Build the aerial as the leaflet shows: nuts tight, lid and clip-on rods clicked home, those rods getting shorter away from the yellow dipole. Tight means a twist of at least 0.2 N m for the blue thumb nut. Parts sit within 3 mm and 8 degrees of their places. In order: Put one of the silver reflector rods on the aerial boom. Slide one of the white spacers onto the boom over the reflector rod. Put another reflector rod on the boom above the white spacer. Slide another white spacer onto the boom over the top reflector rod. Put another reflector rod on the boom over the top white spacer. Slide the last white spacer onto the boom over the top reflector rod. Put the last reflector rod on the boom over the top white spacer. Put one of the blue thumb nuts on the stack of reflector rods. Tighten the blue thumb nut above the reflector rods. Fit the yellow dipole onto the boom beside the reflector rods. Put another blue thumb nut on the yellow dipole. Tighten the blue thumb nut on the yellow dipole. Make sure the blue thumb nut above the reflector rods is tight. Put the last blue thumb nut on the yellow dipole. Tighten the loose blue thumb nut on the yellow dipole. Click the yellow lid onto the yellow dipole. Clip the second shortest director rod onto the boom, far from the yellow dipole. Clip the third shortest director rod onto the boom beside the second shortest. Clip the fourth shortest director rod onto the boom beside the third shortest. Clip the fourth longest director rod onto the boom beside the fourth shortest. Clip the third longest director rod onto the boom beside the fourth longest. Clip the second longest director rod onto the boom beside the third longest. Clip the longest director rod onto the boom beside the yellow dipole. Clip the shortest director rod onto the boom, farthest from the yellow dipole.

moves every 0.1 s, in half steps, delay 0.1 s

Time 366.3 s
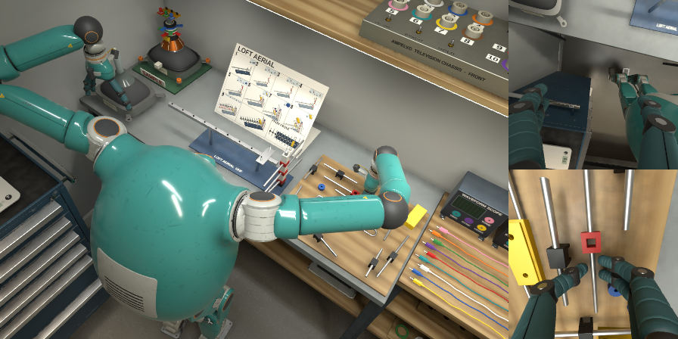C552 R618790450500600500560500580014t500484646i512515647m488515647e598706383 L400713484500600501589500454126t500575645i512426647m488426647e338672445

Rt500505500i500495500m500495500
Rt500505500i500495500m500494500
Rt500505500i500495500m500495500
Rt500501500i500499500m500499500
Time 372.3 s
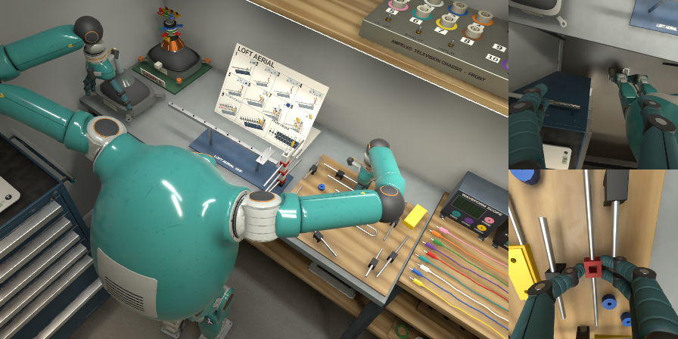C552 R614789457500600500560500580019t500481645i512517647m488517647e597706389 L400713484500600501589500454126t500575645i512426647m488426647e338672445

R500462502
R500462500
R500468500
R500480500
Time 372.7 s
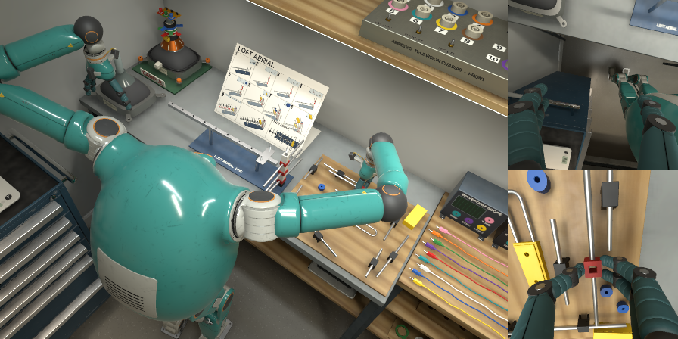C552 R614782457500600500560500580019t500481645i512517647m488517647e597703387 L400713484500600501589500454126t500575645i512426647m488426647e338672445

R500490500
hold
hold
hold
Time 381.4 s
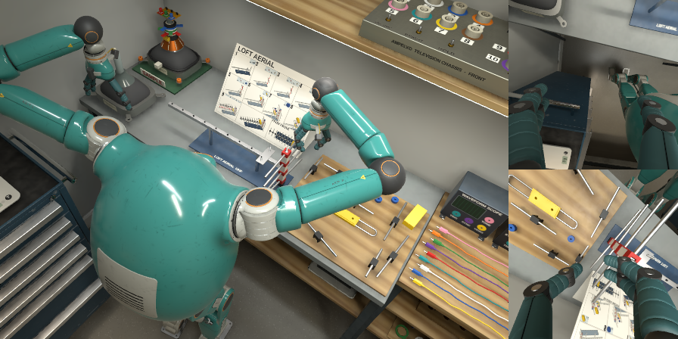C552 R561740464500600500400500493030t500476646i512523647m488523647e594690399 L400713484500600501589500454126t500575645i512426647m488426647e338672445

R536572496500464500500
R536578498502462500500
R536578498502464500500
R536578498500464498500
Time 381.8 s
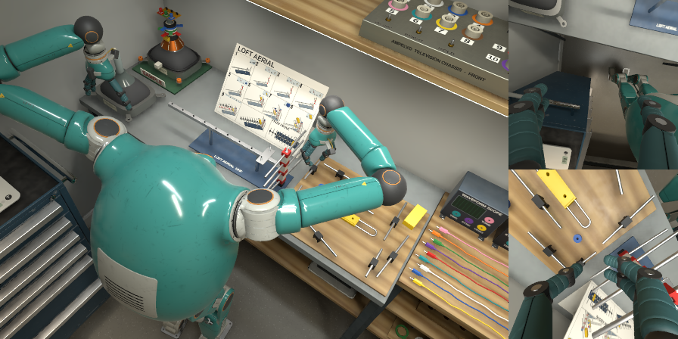C552 R569755464499600500406499466030t500476646i512523647m488523647e596696394 L400713484500600501589500454126t500575645i512426647m488426647e338672445

R536576498500462498500
R534572498502464500500
R532568498502468500500
R526558498500472498500e500516496
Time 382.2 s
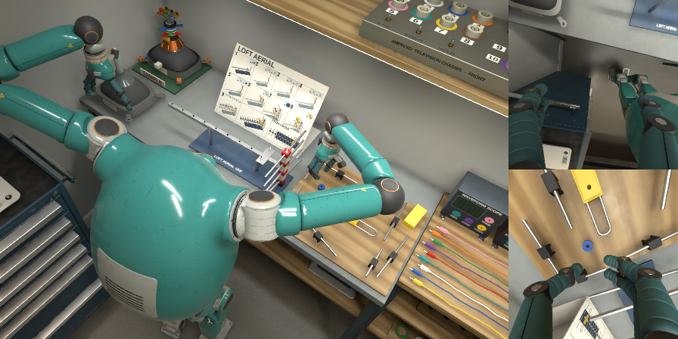C552 R577772463499600500418499442030t500476646i512523647m488523647e596703392 L400713484501600501589500454126t500575645i512426647m488426647e338672445

R520542497500480498500
R512522499500488500500
R504510500
R500502500
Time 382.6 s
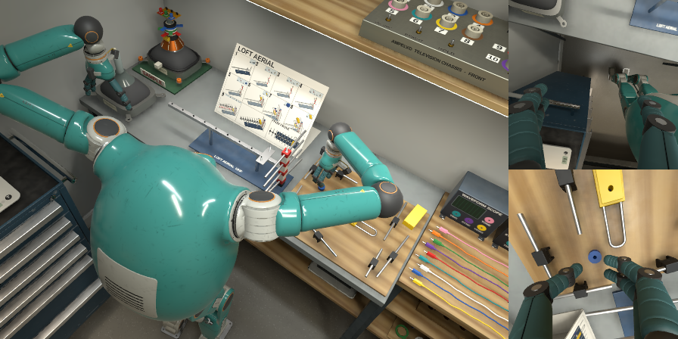C552 R581779463500600500427499432030t500476646i512523647m488523647e596706392 L400713484500600501589500454126t500575645i512426647m488426647e338672445

hold
hold
R500514498
R500528496
R500534496
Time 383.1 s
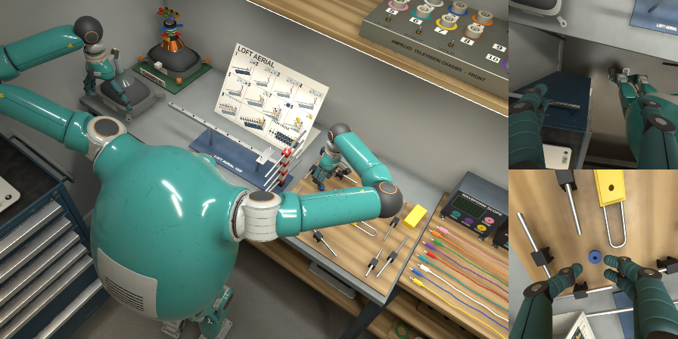C552 R581781463500600500427500432030t500476646i512523647m488523647e596707392 L400713484500600501589500454126t500575645i512426647m488426647e338672445

R498530498
R498530498
R500524500
R500514500
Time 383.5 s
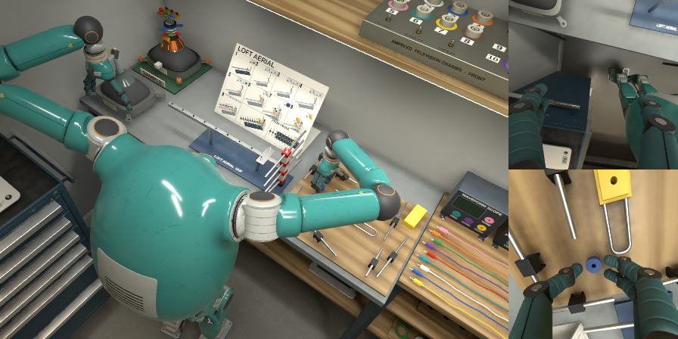C552 R581788462500600500427499432030t500476646i512523647m488523647e596710392 L400713484500600501589500454126t500575645i512426647m488426647e338672445

hold
hold
R500500500
Rt500505500i500496500m500496500
Rt500506500i500495500m500495500
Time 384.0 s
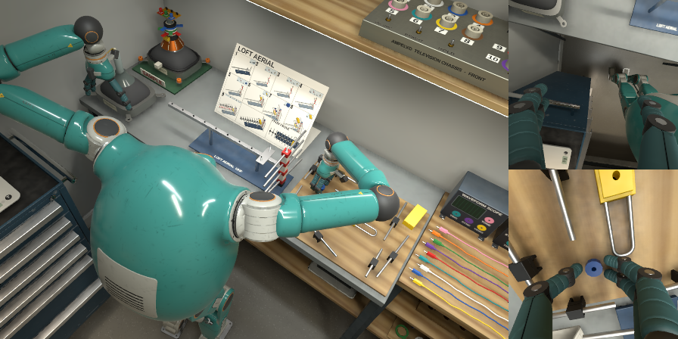C552 R581789462500600500427500432030t500476646i512523647m488523647e596711392 L400713484500600501589500454126t500575645i512426647m488426647e338672445

Rt500506500i500495500m500495500
Rt500504500i500495500m500495500
Rt500503499i500498500m500498500
Rt500508497i500495498m500495498
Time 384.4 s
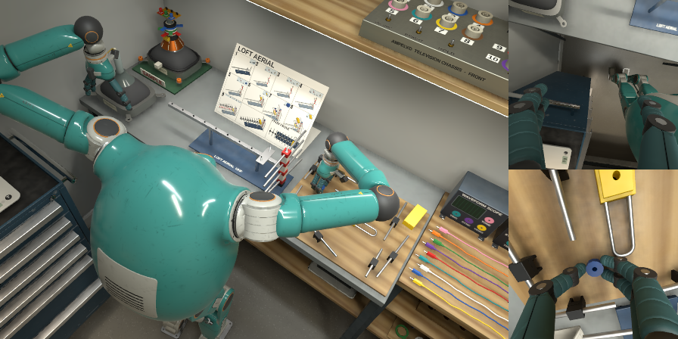C552 R581789462500600500427500432019t500482646i512518647m488518647e596711392 L400713484500600501589500454126t500575645i512426647m488426647e338672445

R500498500m500495498
R500488500i500495498m500494498
R500476500t500508497i500495498m500493498
R500466500
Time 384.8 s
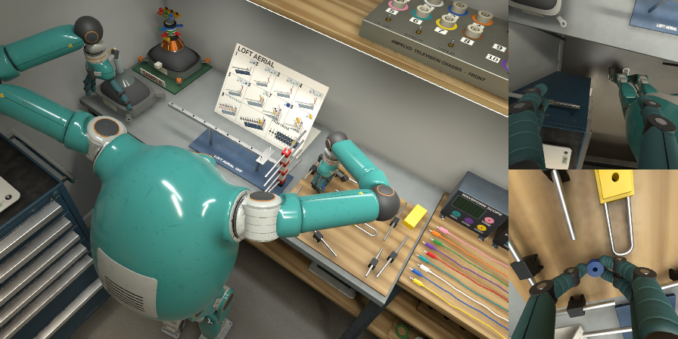C552 R581788462500600500427500432017t500484645i512517646m488518646e596711392 L400713484500600501589500454126t500575645i512426647m488426647e338672445

R500460500i500494498
R500464502
R500474502
R500486500
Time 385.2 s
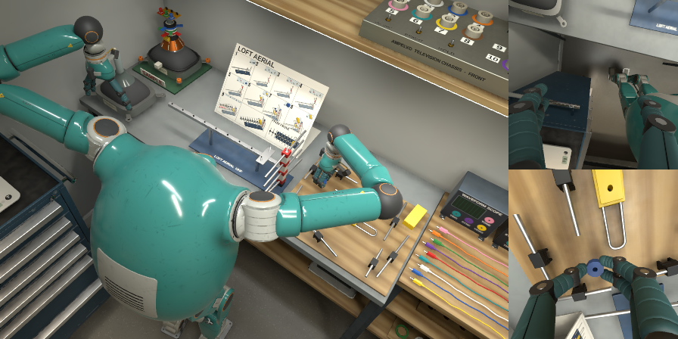C552 R581780462500600500427500432016t500484645i512516646m488517646e596707391 L400713484500600501589500454126t500575645i512426647m488426647e338672445

hold
hold
hold
R488480501500492500500
R474458502500482500500
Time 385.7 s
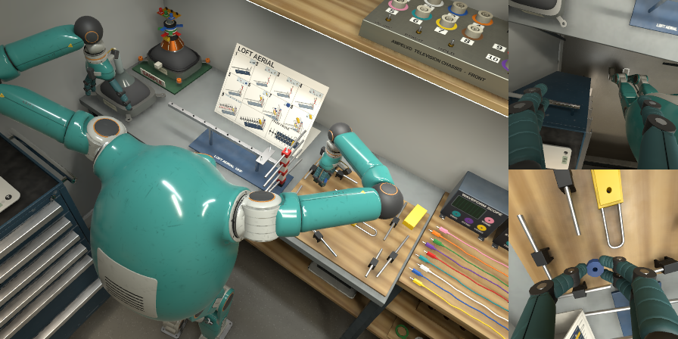C552 R580779462500600500427499432016t500484645i512516646m488517646e597706391 L400713484500600501589500454126t500575645i512426647m488426647e338672445

R460434506502472500500
R448422505500466500500e497464514
R444412505500464500500
R444410505500464500500
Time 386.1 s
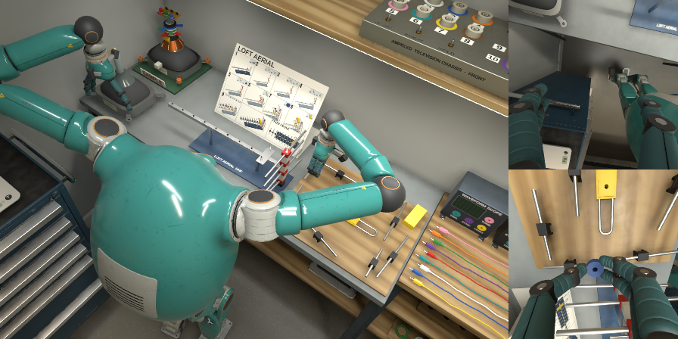C552 R571764463500600500444500417016t500484645i512516646m488517646e596701393 L400713484500600501589500454126t500575645i512426647m488426647e338672445

R443410507500462500500i500495499
R442412506498462500500
R443418507498466502500
R450426505500468502500
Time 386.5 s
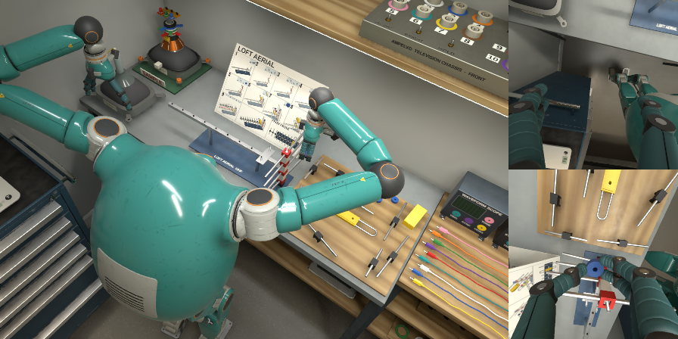C552 R559744464500600500469500405016t500484645i512516646m488517646e594694398 L400713484500600501589500454126t500575645i512426647m488426647e338672445

R454450503500470500500
R456472503500472500500e486484527
R456484505500472500500
R456488505500472502500
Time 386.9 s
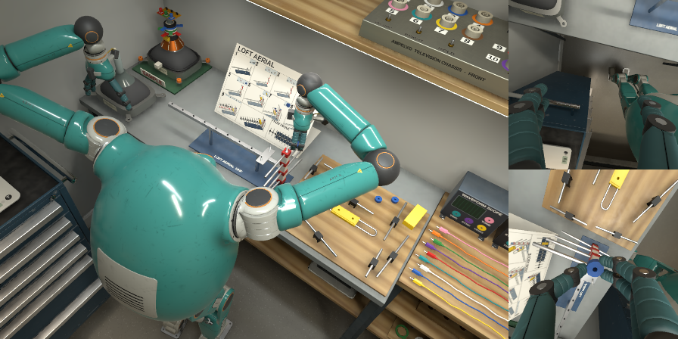C552 R549734465500600500490500400016t500484645i512516646m488517646e592689405 L400713484500600501589500454126t500575645i512426647m488426647e338672445

R464496504498476502500
R476496503500484500500
R488498501500492500500
hold
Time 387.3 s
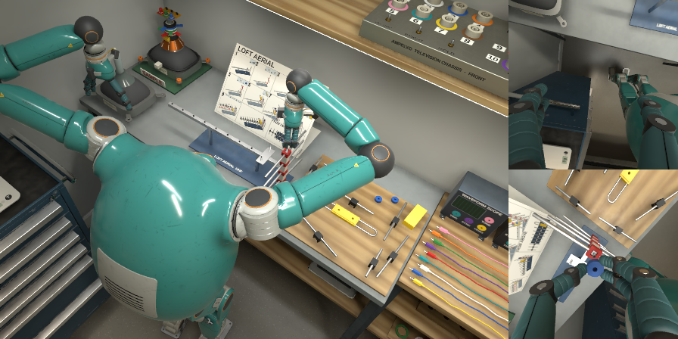C552 R542733466500600500506500400016t500484645i512516646m488517646e589689410 L400713484500600501589500454126t500575645i512426647m488426647e338672445

hold
R506516500
R510532501
R508534500502500498500
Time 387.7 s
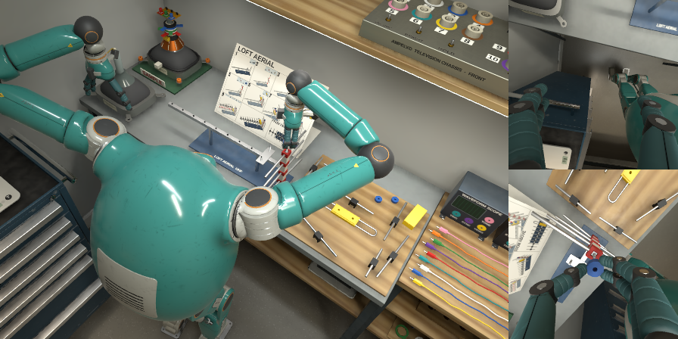C552 R542736466500600500506500400016t500484645i512516646m488517646e589689410 L400713484500600501589500454126t500575645i512426647m488426647e338672445

R504528500
R502522500
R500520500
R500514500
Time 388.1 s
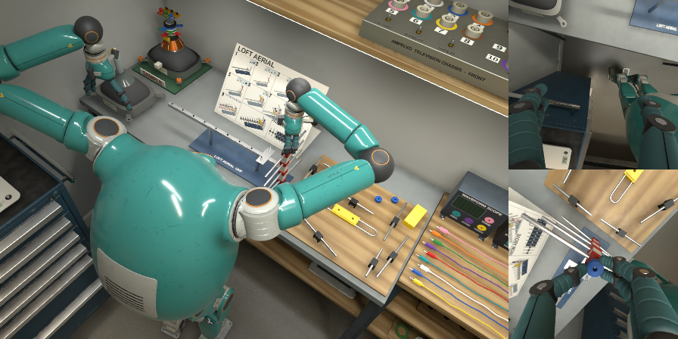C552 R543741466500600501506500400016t500484645i512516646m488517646e590693409 L400713484500600501589500454126t500575645i512426647m488426647e338672445

hold
Ri500494498m500492497
Rt500509497i500493498m500491497
R500502500500506500500t500513495i500491497m500489496
R502502500500544500500t500514495i500490497m500488496
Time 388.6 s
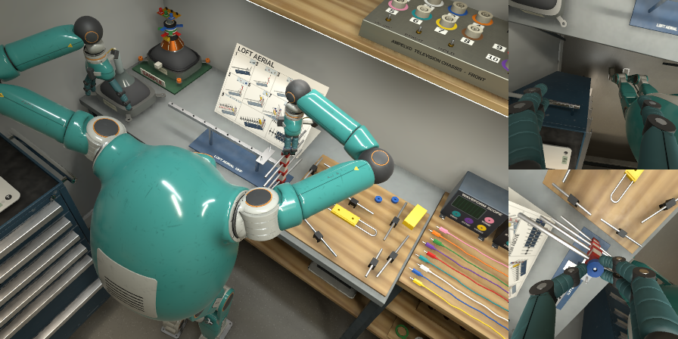C552 R543742466501600500506500400016t500484645i512516646m488517646e590693409 L400713484500600501589500454126t500575645i512426647m488426647e338672445

R502502500498586500500e500488498
R502502498498608500500
R502502498500612500500t500512495i500491497m500489496
R502502498500610500500i500492497m500490496
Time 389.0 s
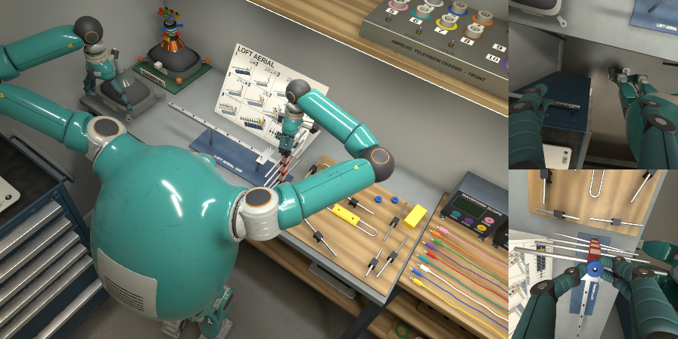C552 R543742466501600500455500411015t500484645i512515646m488517646e590692409 L400713484500600501589500454126t500575645i512426647m488426647e338672445

R502502498500610500500t500511496i500493498m500491497e500488496
R502502498500612500500t500510496
R500502498500612500500
R500502498500610500500
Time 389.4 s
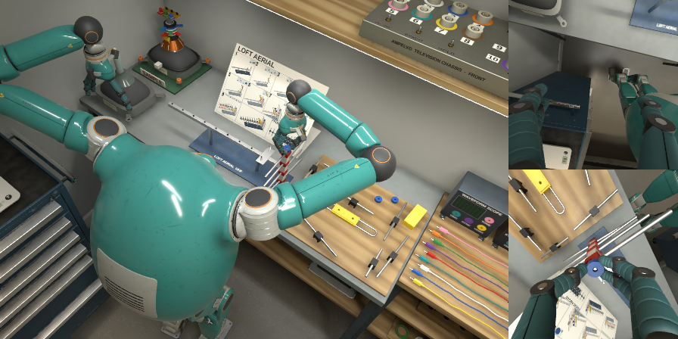C552 R543742466500600500404500472015t500484645i512516646m488517646e590690408 L400713484500600501589500454126t500575645i512426647m488426647e338672445

R500502498500612502500e500488496
R500502498498612502500
R500502498498610500500
R500502500500610500500
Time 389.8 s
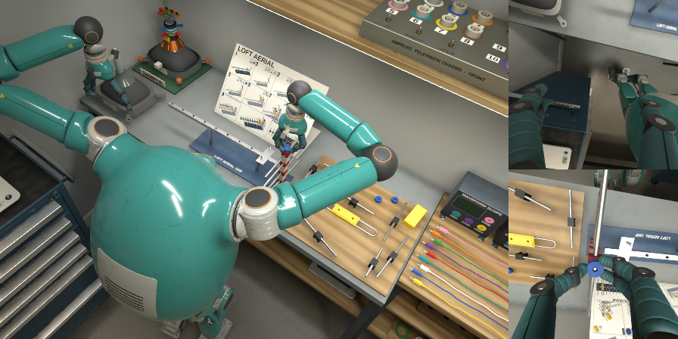C552 R543742465499600500414500551015t500484645i512516646m488517646e590688407 L400713484500600501589500454126t500575645i512426647m488426647e339672445

R500502500500610500500e498486496
R500502500498612500500
R500502500498610500500
R500502500500610500500
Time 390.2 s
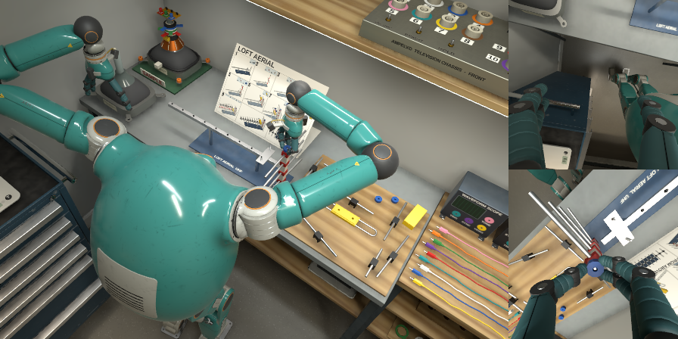C552 R543742465500600500478500598015t500484645i512516646m488517646e590685407 L400713484501600501589500454126t500575645i512426647m488426647e338672445

R500502500500610500500
R500502502500610500500e496486500
R500502502498612500500
R500502502498612500500
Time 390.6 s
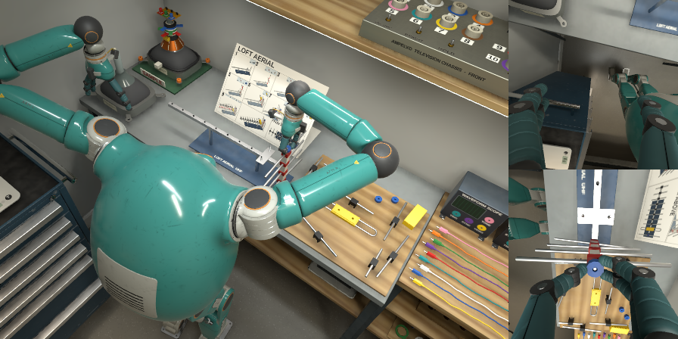C552 R542742465500600500556500583015t500484645i512516646m488517646e589684407 L400713484500600501589500454126t500575645i512426647m488426647e338672445

R500502502500610500500t500509497i500494498m500492498
R502500502500610500500t500510496i500493497m500491497e498486498
R502500502500610500500
R502502502500610500500m500492497
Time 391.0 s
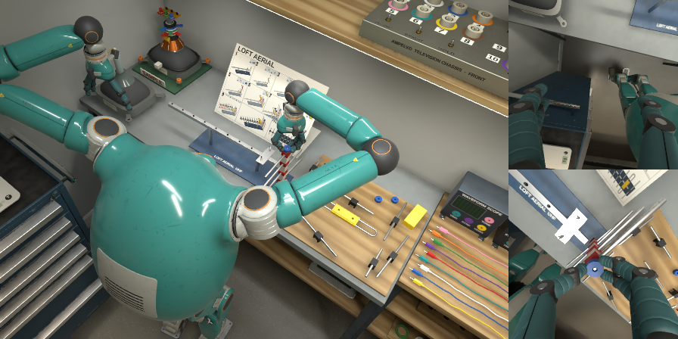C552 R542742466500600500599500515015t500484645i512515646m488517646e589681407 L400713484500600501589500454126t500575645i512426647m488426647e338672445

R502502502500602500500i500494498
R500500500500564500500t500507498i500496499m500494499
R500500500t500509496i500495498m500493498
Rt500508497i500496498m500494498
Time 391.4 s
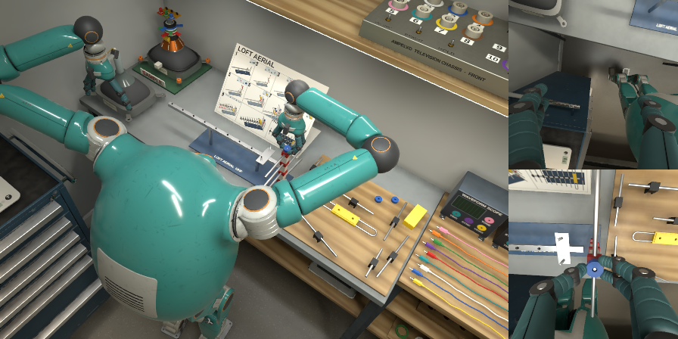C552 R542742466500600500586500449015t500484645i512515646m488516646e588680407 L400713484500600501589500454126t500575645i512426647m488426647e338672445

hold
Rt500506498i500497499m500495499
Rt500502500i500499500m500498500
Rt500499500i500501500m500501500
Rt500498500i500502500m500502500
R500502500t500497500i500503500m500503500
Rt500496500i500504500m500505500
Rt500494500i500506500m500506500
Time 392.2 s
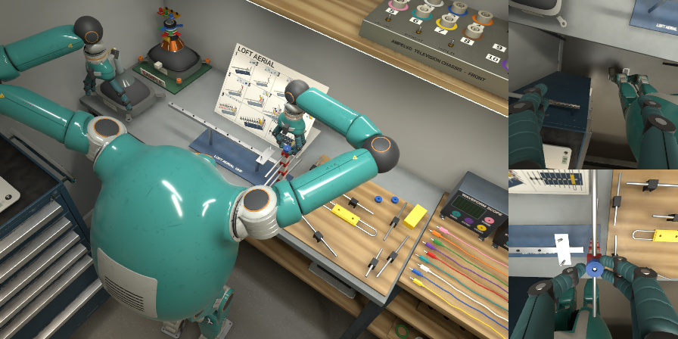C552 R542742466500600501586500448020t500481646i512518646m488519646e588680407 L400713484500600501589500454126t500575645i512426647m488426647e338672445

Rm500504500
hold
Ri500502501
R500500500500494500500
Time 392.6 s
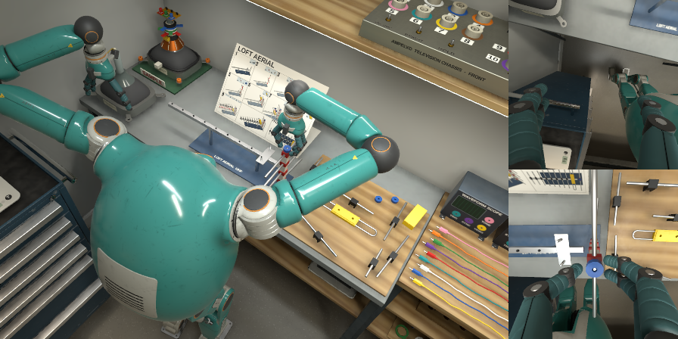C552 R542743466500600501586500448031t500476646i512523646m488524646e588680407 L400713484500600501589500454126t500575645i512426647m488426647e338672445

R500500500500456500500e500498498
R500500498500414500500
R500500498500394500500
R500502498500390500500
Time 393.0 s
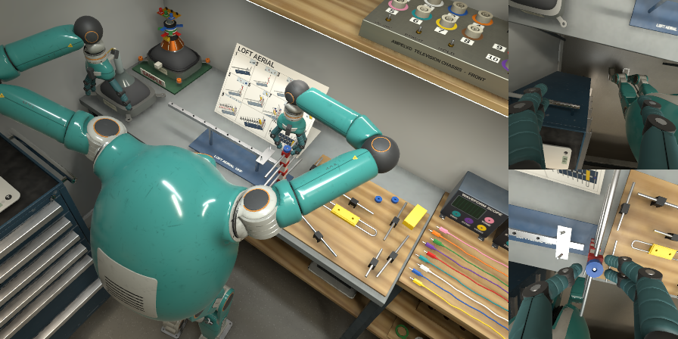C552 R542742466500600501598500478032t500475646i512524647m488524646e588680407 L400713484501600501589500454126t500575645i512426647m488426647e338672445

R500500498500388500500
R500500496500390500500e502506498
R500500498500390500500
R502498498500390500500
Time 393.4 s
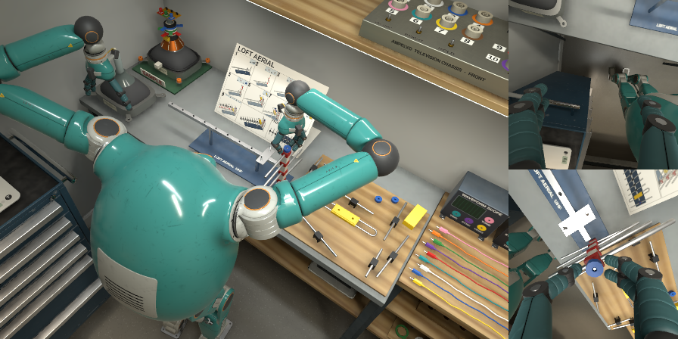C552 R542743465500600500582500557032t500475646i512524647m488524646e589683407 L400713484500600501589500454126t500575645i512426647m488426647e338672445

R502500498500390500500
R502500500500390500500e502506500
R502500500500390500500
R502500500500390500500
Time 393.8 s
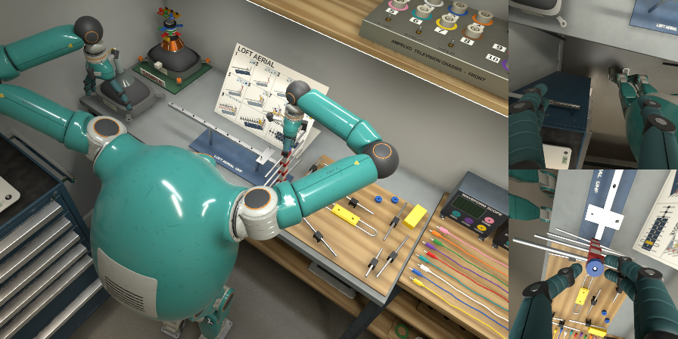C552 R543742465500600500514500599032t500475646i512524647m488524646e590685407 L400713484500600501589500454126t500575645i512426647m488426647e338672445

R502500500500390500500
R502500500502390500500e502508500
R502502502500390500500
R502500502500390500500
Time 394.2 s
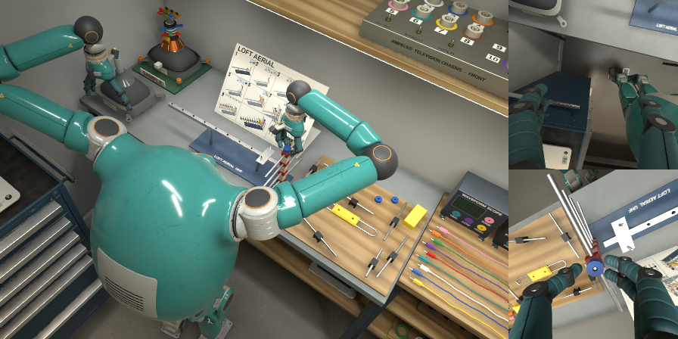C552 R543742465500600500437500578032t500475646i512524647m488524646e590687407 L400713484500600501589500454126t500575645i512426647m488426647e338672445

R502498502500390500500e500506502
R502500502500390500500
R500500502502388500500
R500502502500390500500
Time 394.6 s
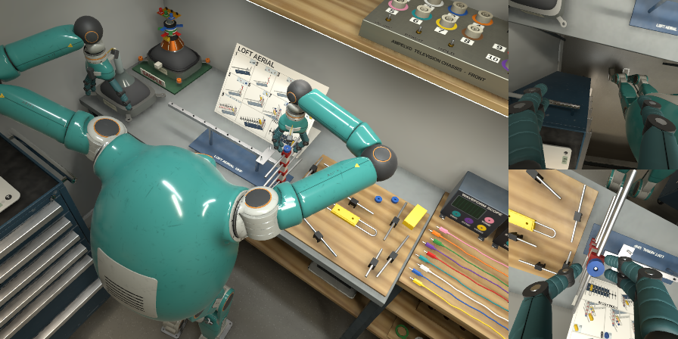C552 R544742466500600499400500507032t500475646i512524647m488524646e590689408 L400713484501600501589500454126t500575645i512426647m488426647e338672445

R500500502500390500500e500506504
R498500502500390500500
R498500502502390500500
R498500502502390500500
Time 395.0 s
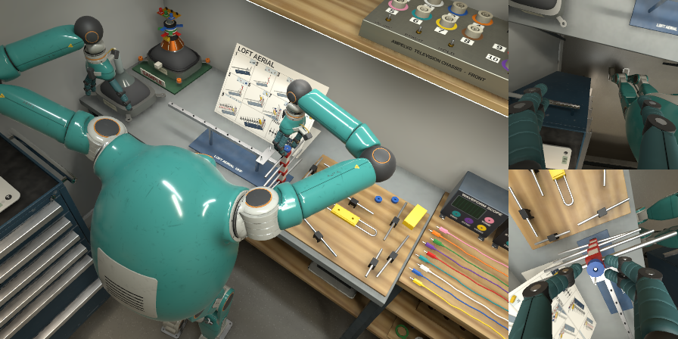C552 R544742466500600500427500432032t500475646i512524647m488524646e590691409 L400713484500600501589500454126t500575645i512426647m488426647e338672445

R498500500500390500500e498504502
R498500500500388500500
R498500502502390500500
R498502500500398500500
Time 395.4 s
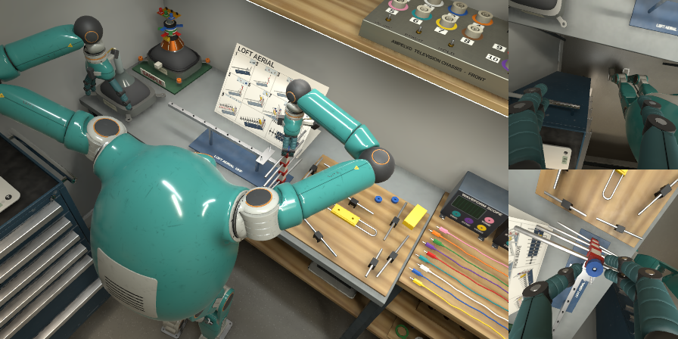C552 R543742466500600500501500400032t500475646i512524647m488524646e590693409 L400712484501600501589500454126t500575645i512426647m488426647e338672445

R498500500500436500500
R500500500500476500500
R500500500
hold
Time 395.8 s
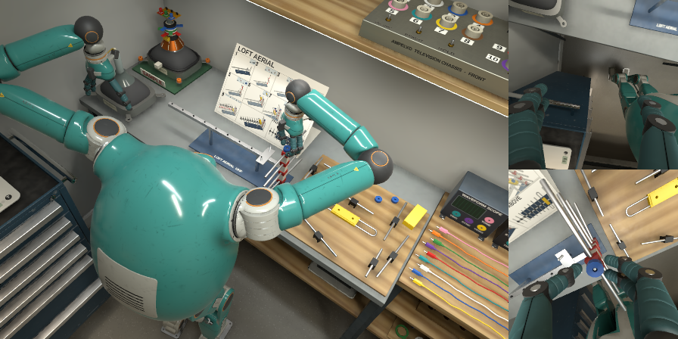C552 R543742466500600500548500413032t500475646i512524647m488524646e590695410 L400713484500600501589500454126t500575645i512426647m488426647e338672445

Rt500504500i500495500m500496500
Rt500505500i500494500
Rt500505500m500495500
Rt500505500i500494500m500495500
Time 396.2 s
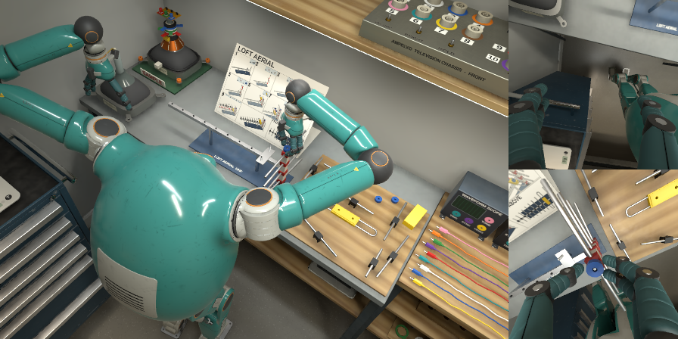C552 R543742466500600500548500413025t500479646i512520647m488521646e590695410 L400713484500600501589500454126t500575645i512426647m488426647e338672445

Rt500505500m500495500
Rt500501500i500499500m500499500
Rt500510496i500492497m500493497
Rt500519491i500485493m500486494
R500500500500508500500t500522489i500483492m500483493
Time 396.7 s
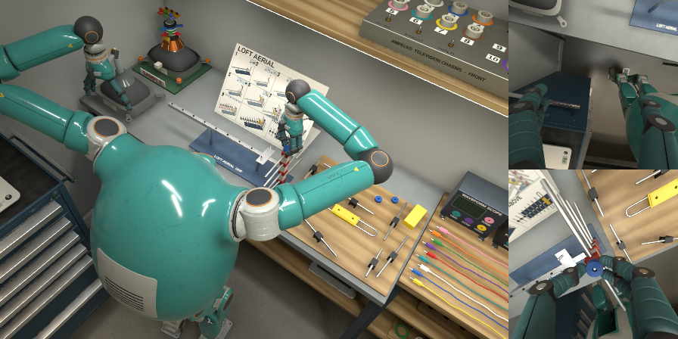C552 R543742466500600500548500412017t500483645i512516647m488518646e590695410 L400713484500600501589500454126t500575645i512426647m488426647e338672445

R500500500500546500500
R502498500500586500500t500521490i500484494m500482494e500486498
R502498500500606500500t500522489i500483493m500481493
R502498500500610500500t500523488i500482492m500480492
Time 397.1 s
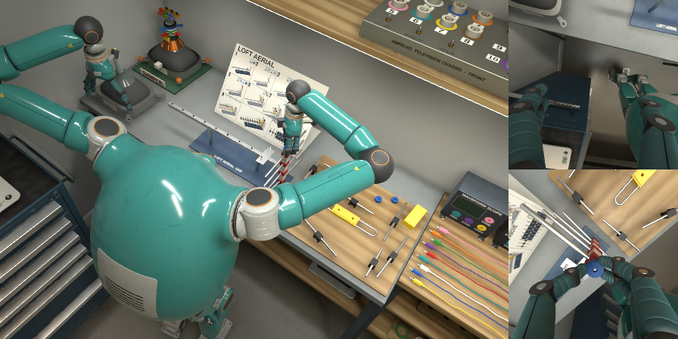C552 R543743466500600500507500400015t500484644i512515646m488517646e590694410 L400713484500600501589500454126t500575645i512426647m488426647e338672445

R502498500500610500500i500482493
R502498498500610500500t500523489e498486496
R502498498500612500500
R502498498498610500500
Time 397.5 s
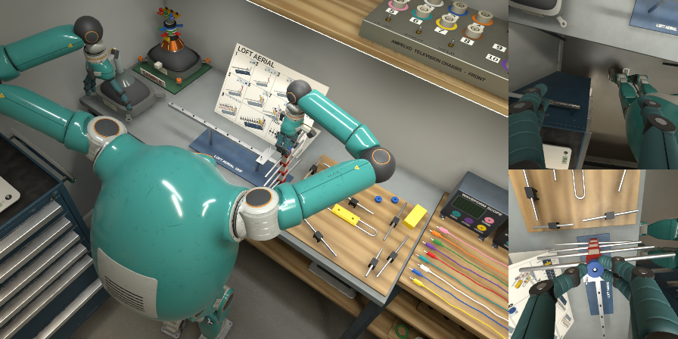C552 R543743466500600500431500427014t500485644i512514646m488517646e590692409 L400713484501600501589500454126t500575645i512426647m488426647e338672445

R502498498498610500500
R500498498500610500500e498484498
R500498498500610500500t500521490i500483493m500481493
R500498498500610500500
